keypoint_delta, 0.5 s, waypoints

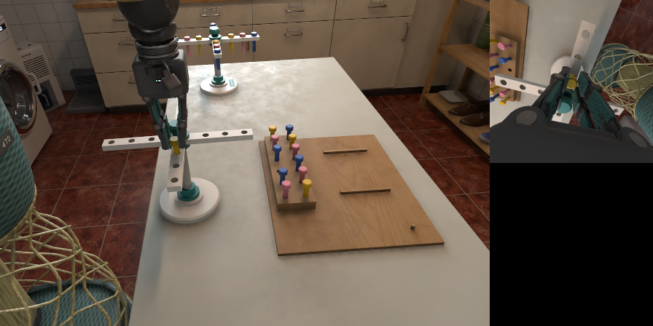R -140 345 533, 1 100 0, -99 1 -10, 17. Base. Camera 573, -2 62 79, 100 2 0

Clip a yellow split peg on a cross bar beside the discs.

R500526500483500498517500502 B501500500
